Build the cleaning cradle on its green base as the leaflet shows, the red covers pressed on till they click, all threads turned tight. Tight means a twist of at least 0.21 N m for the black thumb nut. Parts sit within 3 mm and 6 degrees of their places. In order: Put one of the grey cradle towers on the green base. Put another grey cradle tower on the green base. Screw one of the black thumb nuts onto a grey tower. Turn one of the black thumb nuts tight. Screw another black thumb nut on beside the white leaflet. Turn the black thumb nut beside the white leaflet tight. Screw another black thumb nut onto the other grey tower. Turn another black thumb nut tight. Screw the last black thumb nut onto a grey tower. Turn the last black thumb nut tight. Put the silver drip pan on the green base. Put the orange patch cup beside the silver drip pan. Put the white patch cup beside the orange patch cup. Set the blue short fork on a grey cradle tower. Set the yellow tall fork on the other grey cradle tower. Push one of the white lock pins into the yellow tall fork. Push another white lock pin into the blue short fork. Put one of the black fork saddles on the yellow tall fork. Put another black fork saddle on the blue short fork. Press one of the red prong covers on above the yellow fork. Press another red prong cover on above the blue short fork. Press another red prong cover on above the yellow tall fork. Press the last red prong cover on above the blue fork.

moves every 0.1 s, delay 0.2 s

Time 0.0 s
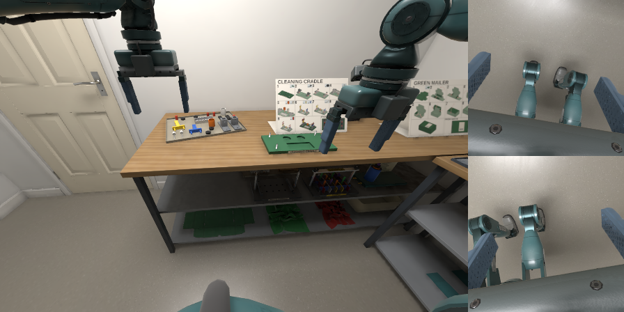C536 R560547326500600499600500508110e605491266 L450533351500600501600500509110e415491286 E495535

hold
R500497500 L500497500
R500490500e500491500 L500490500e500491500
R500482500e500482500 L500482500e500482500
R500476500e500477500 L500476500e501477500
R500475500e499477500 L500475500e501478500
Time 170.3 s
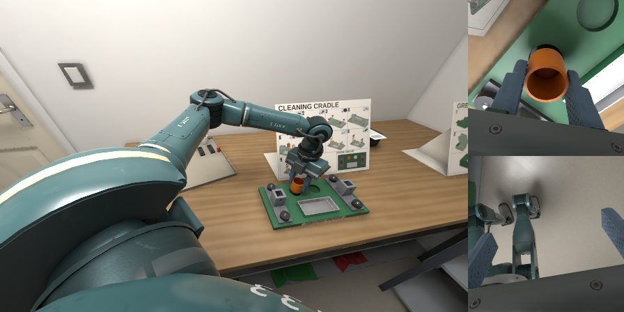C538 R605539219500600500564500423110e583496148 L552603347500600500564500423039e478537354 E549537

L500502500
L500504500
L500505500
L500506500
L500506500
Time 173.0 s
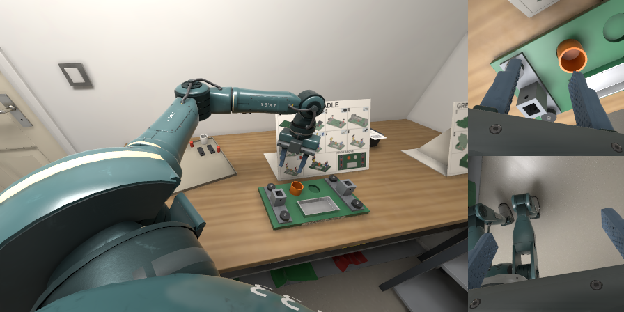C538 R605539219499600500564500423110e583496148 L542587356498600496589500454051e470532355 E549537

L451499542495456501500
L452502543495455500500
L453503544494454499500
L453503544495453498500
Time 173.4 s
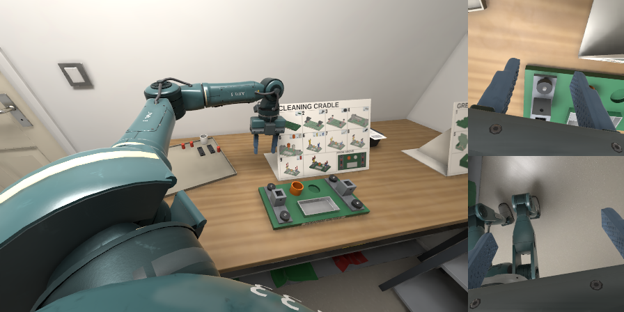C538 R605539219499600500564500423110e583496148 L522584373502599488599500514054e452532355 E549537

L453503545496452497500
L453503545496452496500
L453503546497452496500
L454503546498454496500
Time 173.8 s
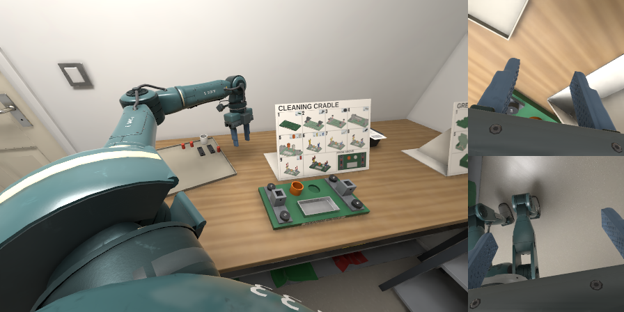C538 R605539219499600500564500423110e583496148 L502586392516598486567500575054e438536352 E549537

L453504547499455495500
L453505547500456495500
L452507548501458495500
L452509548502461495500e501500500
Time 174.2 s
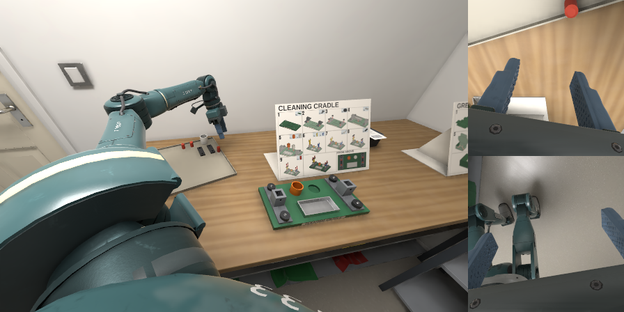C538 R605539219500600500564500423110e583496148 L482587412529596498506501600054e430538348 E549537

L455515544502465496500e507500503
L463519538502470497500
L473524527502478499500
L486524515502486500500
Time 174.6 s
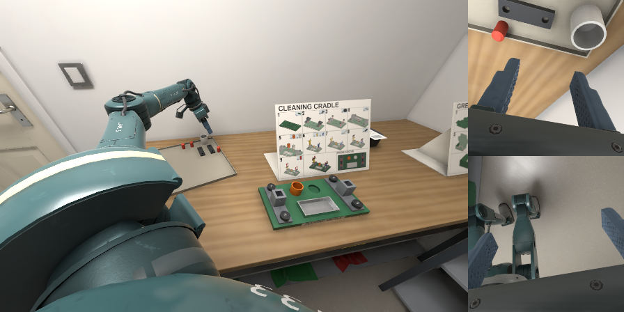C538 R605539219500600500564500423110e583495148 L463592431532593516452501588054e429539348 E549537

L495515507502493500500
L499505502
L500501500500500500500
L501500500
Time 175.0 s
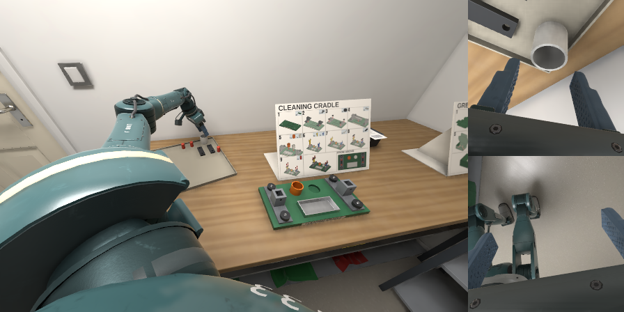C538 R605539219500600500564500423110e583496148 L457600437529593523437500577054e432541350 E549537

hold
hold
hold
L501500500
hold
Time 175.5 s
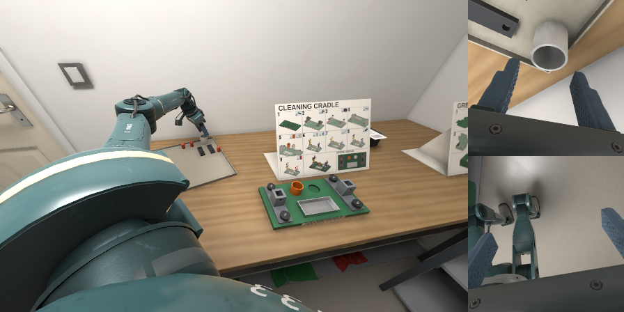C538 R605539219500600500564500423110e583496148 L457600437529593523437501577054e433541350 E549537

L501500500
hold
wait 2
L499506500
L498513499501500500500
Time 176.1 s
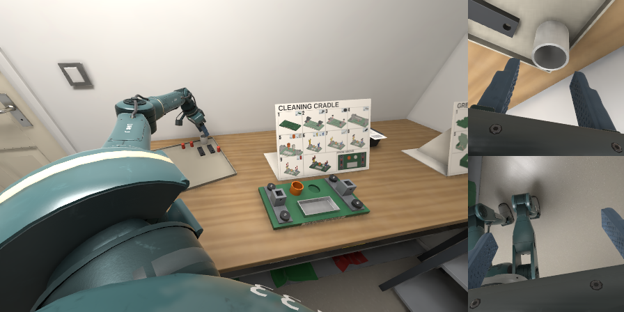C538 R605539219500600500564500423110e583496148 L457600437529593523437501578054e433541350 E549537

L497520499
L498523499
L499517500
L500508500500500500496
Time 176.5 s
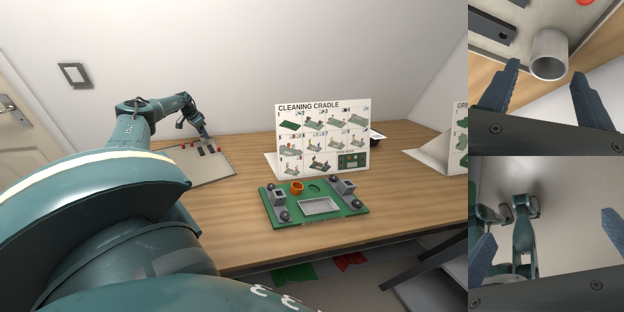C538 R605539219500600500564500423110e583496148 L457604437529593524437500578054e432543349 E549537

L500502500
L500500500500500500496
L500500500500500500496
hold
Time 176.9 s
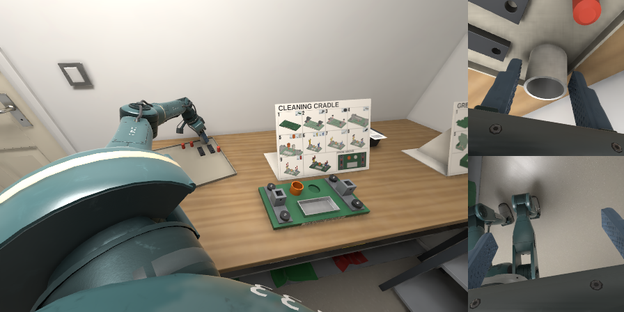C538 R605539219500600500564500423110e583496148 L456609436529593524437500578050e433544350 E549537

L500500500500500500496
hold
L500500500500500500496
hold
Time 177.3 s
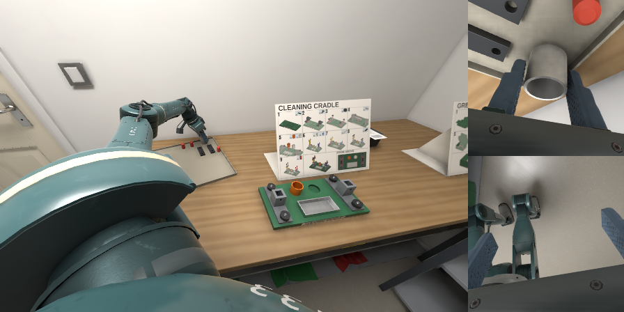C538 R605539219500600500564500423110e583496148 L456609437529593524437500578042e433544350 E549537

L500500500500500500496
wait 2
L500498500
L500486500500501500500
L502470499500503500500
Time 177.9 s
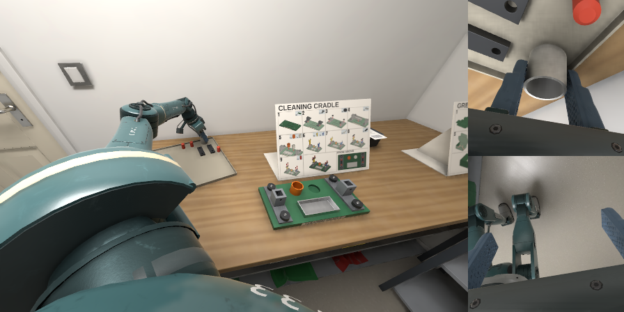C538 R605539219500600500564500423110e583496148 L457609436529593524437500578039e433544350 E549537

L508455494500507500500
L517446488500511500500
L528447480499514500500
L538454472499516500500
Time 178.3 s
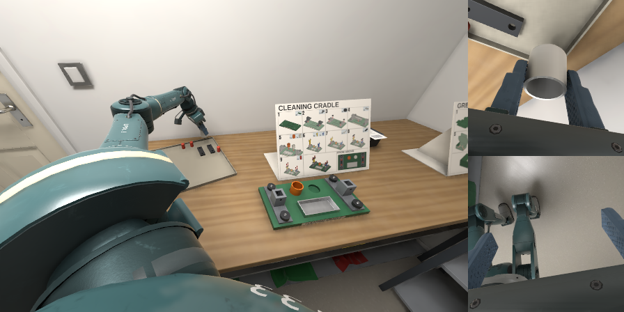C538 R605539219500600500564500423110e583496148 L459595435531592522443500582039e431541349 E549537

L546464467500517500500
L550473464500518500500
L553480461499519500500
L554485460499520500500e507494503
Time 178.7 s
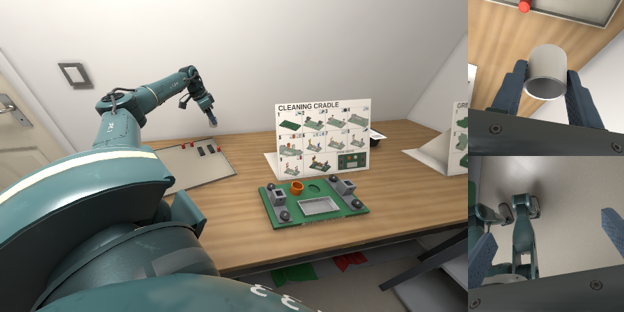C538 R605539219500600500564500423110e583495148 L475577423535593515463499593039e427537347 E549537

L556487460499520499500e511491505
L555488460499521499500
L554489459499521500500
L554489460500521500500
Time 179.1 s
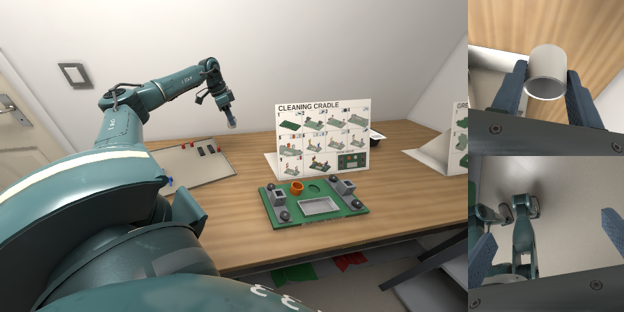C538 R605539219500600500564500423110e583496148 L498570406537593504491500600039e429535348 E549537

L554488460500522500500
L553488460499522500500
L553488460499521500500e535488507
L554488460500521499500e539486506
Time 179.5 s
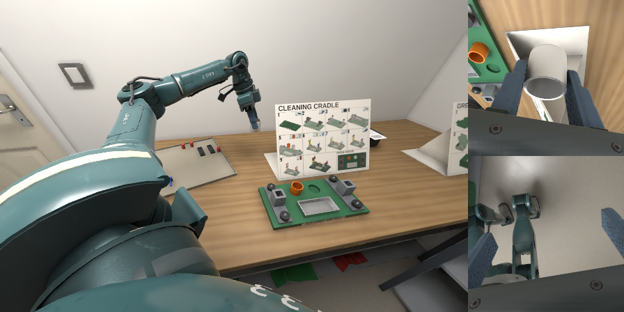C538 R605539219500600500564500423110e583496148 L520566389536593492523500597039e439532351 E549537

L553488461500521499500e543488504
L553491460499521500500e548490502
L552499461499520500500
L551509461500519499500
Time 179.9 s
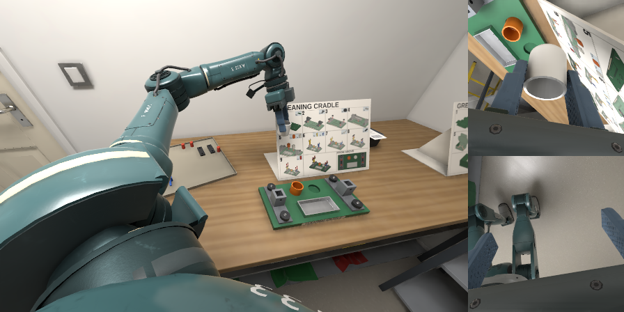C538 R605539219500600500564500423110e583495148 L543560372532593481551500586039e455526354 E549537

L547525465500519499500
L540539470500518500500
L530552477500517500500
L520558483500516499500
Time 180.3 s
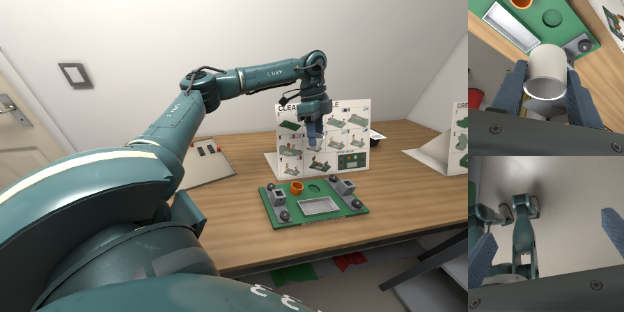C538 R605539219500600500564500423110e583496148 L564567356525593472574501567039e476526353 E549537

L511560489500515499500e518525497
L506556494500513500500
L503545497500509500500
L501534498500506500500
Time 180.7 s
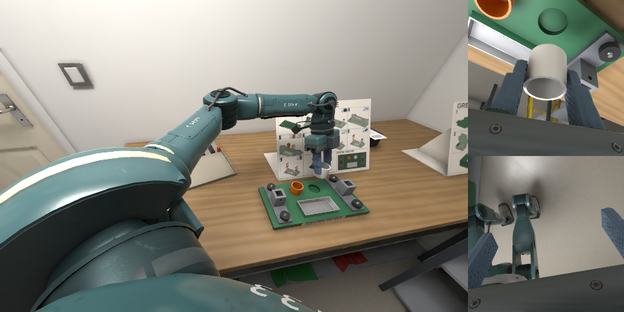C538 R605539219500600500564500423110e583496148 L571591350518593467587501549039e487537351 E549537

L500518500
L499505500500501500500
hold
L500499500
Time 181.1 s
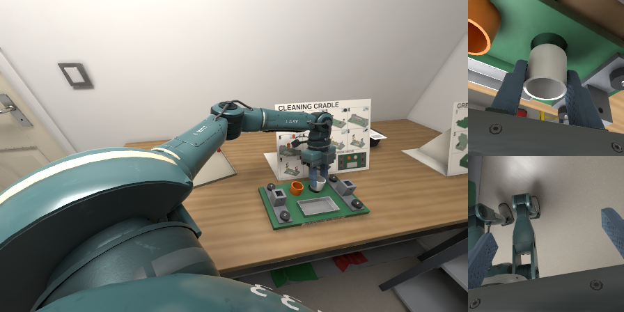C538 R605539219500600500564500423110e583496148 L572603349515593466591501542039e491544350 E549537

L500500501
L500502501500500499500
L499504500500499499500
L499505500500499499500
L500506500
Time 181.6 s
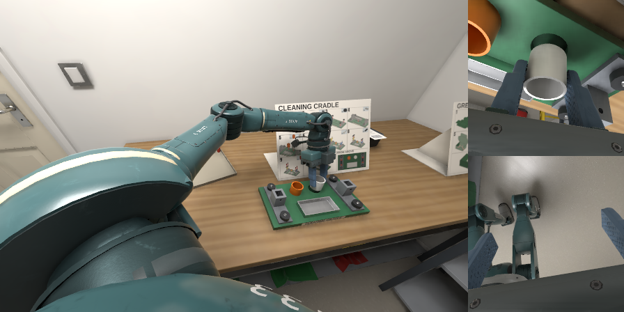C538 R605539219500600500564500423110e583496148 L572603349515593466591500542039e491544350 E549537

L500506500
L500506500
L500506500
L500506500
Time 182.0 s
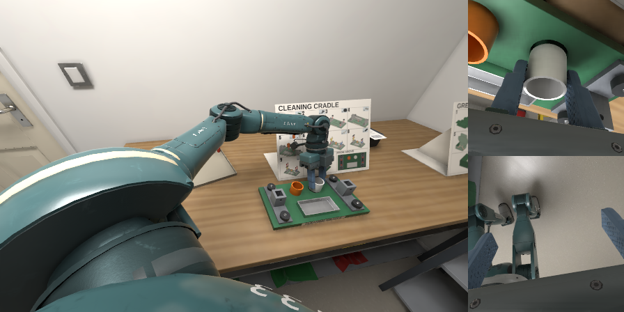C538 R605539219500600500564500423110e583496148 L572606349517592466591500542039e490545350 E549537

L500507500
hold
L500500500500500500500
hold
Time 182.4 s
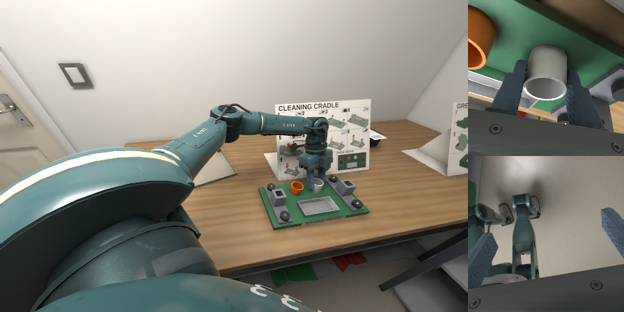C538 R605539219500600500564500423110e583496148 L572607350517592465591499542040e490546351 E549537

L501499499
hold
hold
hold
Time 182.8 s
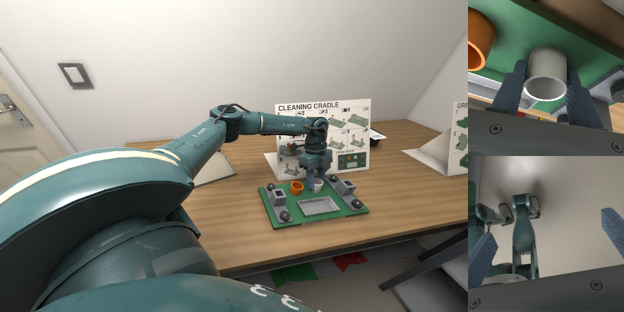C538 R605539219499600500564500423110e583496148 L571607350517592466591499543039e490546350 E549537

L500496498500500500500
L500492498
L500493499
hold
hold
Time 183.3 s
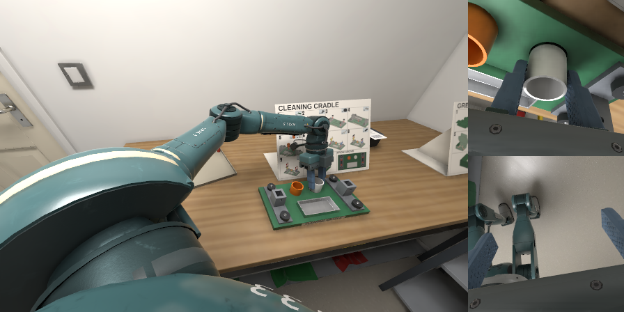C538 R605539219500600500564500423110e583496148 L572605349517592466591499542039e490545350 E549537

hold
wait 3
L499500500
hold
hold
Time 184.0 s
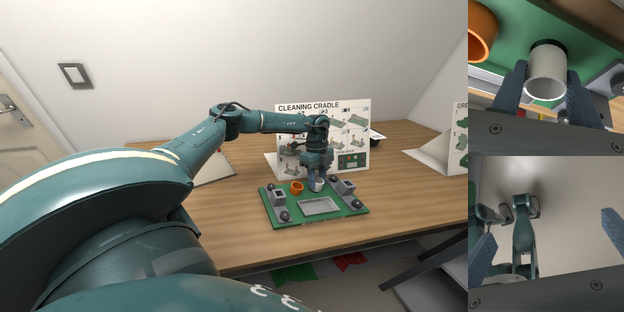C538 R605539219500600500564500423110e583496148 L571605349517592466591499542039e490545351 E549537

hold
L500500500501500500500
L500500500503500500500
L500502500503500500500
L500504500
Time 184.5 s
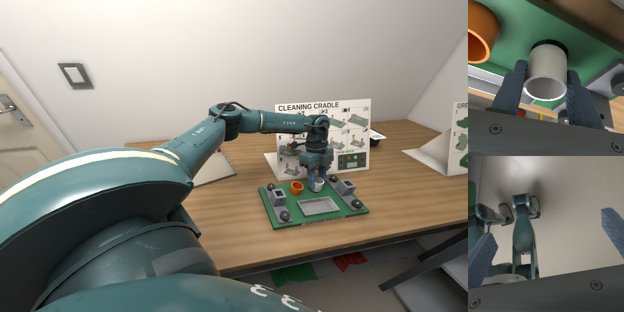C538 R605539219500600500564500423110e583496148 L571605349517593467591499542039e490545351 E549537

L500505500
L500506500
L500506500
L500506499
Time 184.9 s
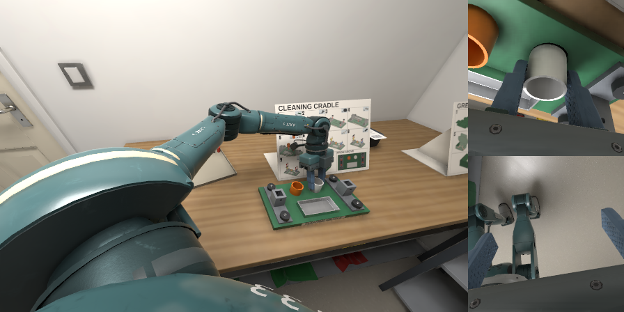C538 R605539219500600500564500423110e583496148 L571606349517593469590498543039e489545351 E549537

L500507499501500501500
hold
L500500500500500500500
hold
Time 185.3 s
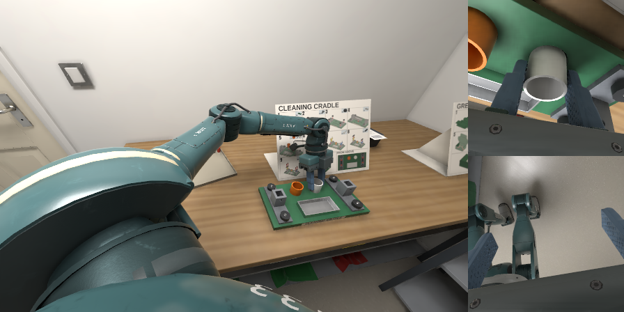C538 R605539219500600500564500423110e583496148 L571607350517594469590498543040e490545351 E549537

hold
hold
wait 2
L500500499500500501500
L500500499501500502500
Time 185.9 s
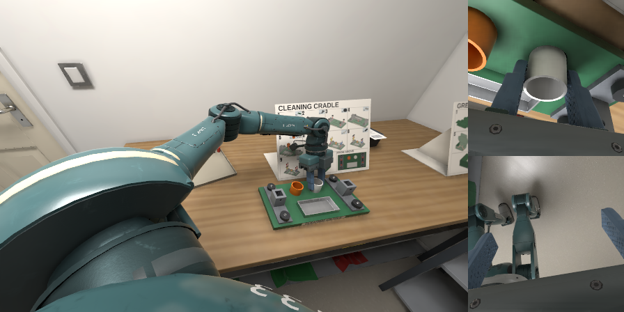C538 R605539219500600500564500423110e583496148 L571607349517593469590498543039e489545351 E549537

L500501499502500502500
L500503500502500501500
L500506500
L500508500
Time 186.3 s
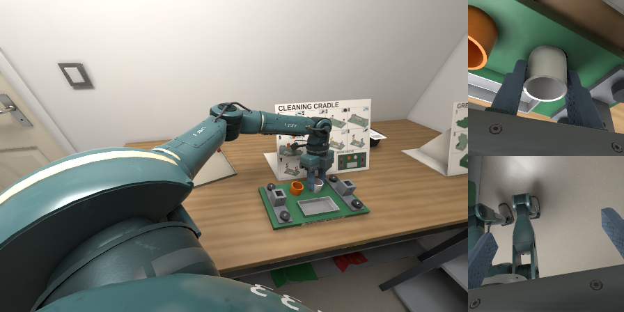C538 R605539219500600500564500423110e583496148 L571607349515594471590499543039e490545350 E549537

hold
hold
hold
L500502500500500500512
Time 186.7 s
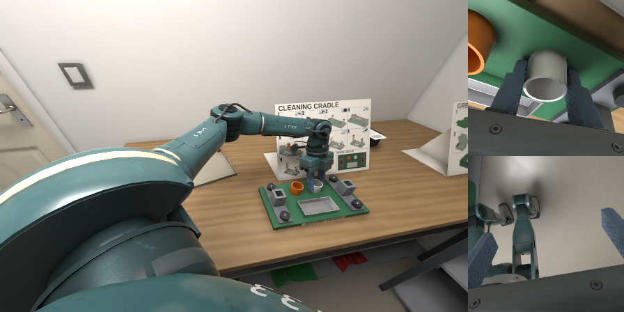C538 R605539219500600500564500423110e583496148 L571609349515595471590499543039e490545350 E549537

hold
L500501499
hold
L500495500
L499484501
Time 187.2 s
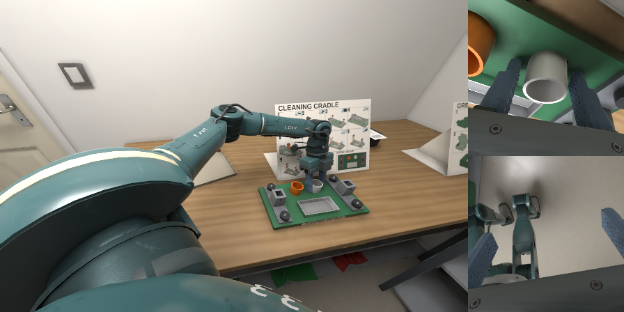C538 R605539219499600500564500423110e583496148 L571609349515595471590499543051e490546350 E549537

L493472502501500501500
L471472506504500502500
L449480511506500503500
L436491516508500504500
